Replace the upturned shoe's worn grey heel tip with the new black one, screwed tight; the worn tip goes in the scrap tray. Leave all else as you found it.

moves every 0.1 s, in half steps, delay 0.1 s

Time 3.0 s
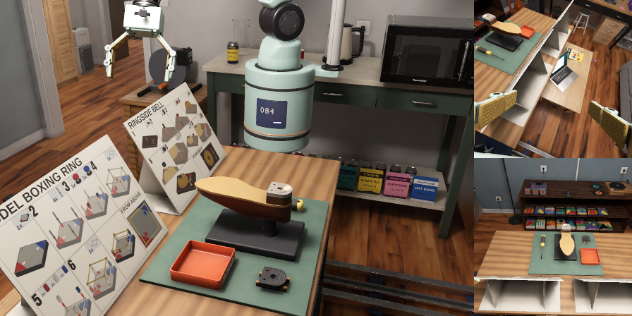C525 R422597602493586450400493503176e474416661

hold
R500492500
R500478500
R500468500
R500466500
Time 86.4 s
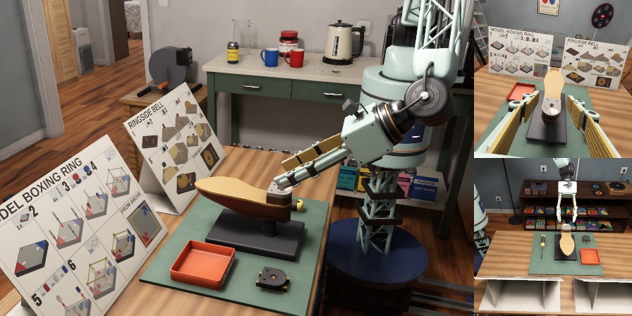C525 R535616478423559523528500596076e621471525

R480528505
R484524504
R487518501
R490514501
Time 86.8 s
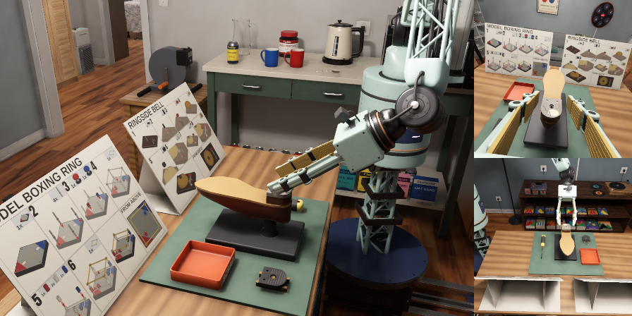C525 R531622479423559523529500596076e618475523

R496508501
hold
hold
R499500501500500500460
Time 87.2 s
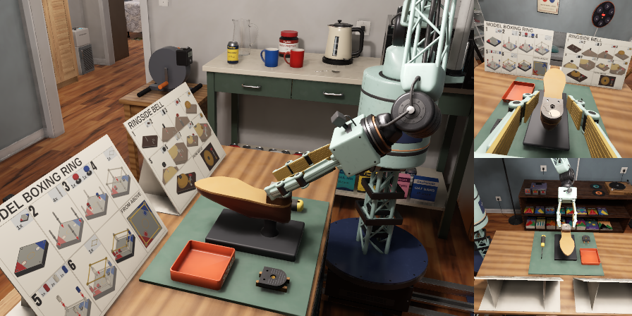C525 R530623479423559523528500596076e617476523

R499500501500500500460
R500500500500500500460
hold
R500500500500500500460
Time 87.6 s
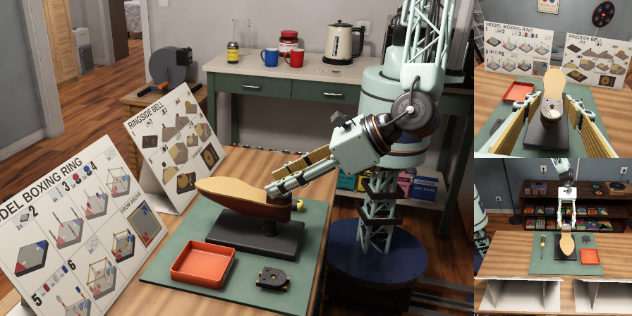C525 R530623479423559523528500596055e617476523

R500500500500500500490
R500500500500500500490
R500500500500500500490
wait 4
R500492500
R499482499
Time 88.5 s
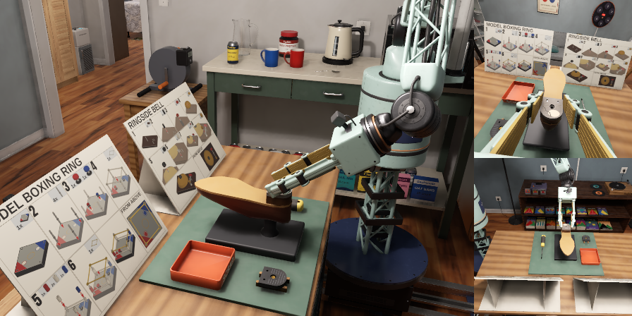C525 R530623479423559523528500596055e617475523

R493474484
R485472467
R473484446
R459500428
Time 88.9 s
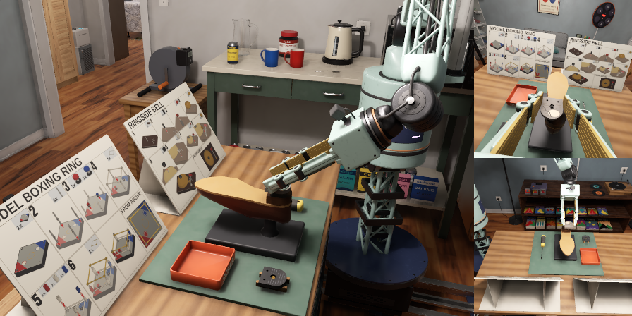C525 R527617473424560524529499596055e616476523

R448518420
R443528419
R438542426
R438554438
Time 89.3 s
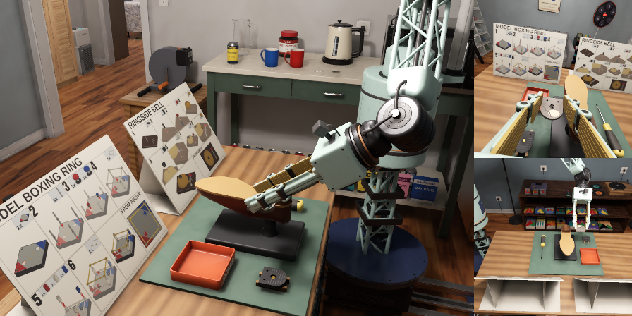C525 R515624456425560526531498595055e610494516

R439558453
R443560466
R450560479
R458556488
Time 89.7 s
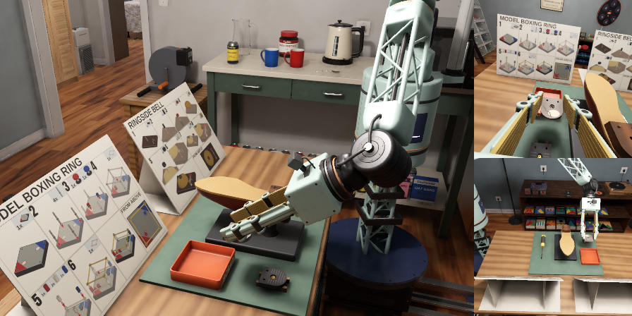C525 R502636448424560525530499595055e602512511

R466546496
R474538502
R482528504
R487520504
